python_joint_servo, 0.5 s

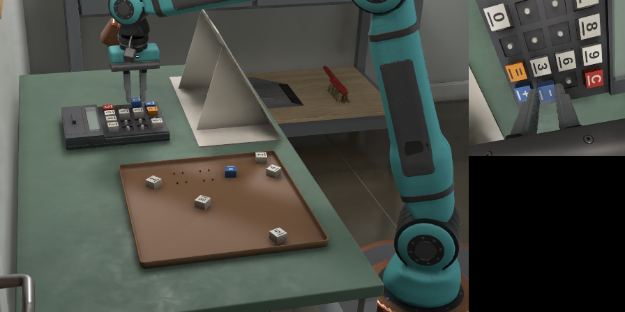R joints 29 12 94 0 74 59, 683 -338 60, 0 0 -100, 100 4 0, 22. Base. Camera 821 1364 791, -19 -86 -46, -98 21 2
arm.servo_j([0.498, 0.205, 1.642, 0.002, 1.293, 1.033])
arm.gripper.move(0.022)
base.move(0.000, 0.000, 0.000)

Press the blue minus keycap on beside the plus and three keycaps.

arm.servo_j([0.498, 0.207, 1.654, 0.002, 1.278, 1.033])
arm.gripper.move(0.000)
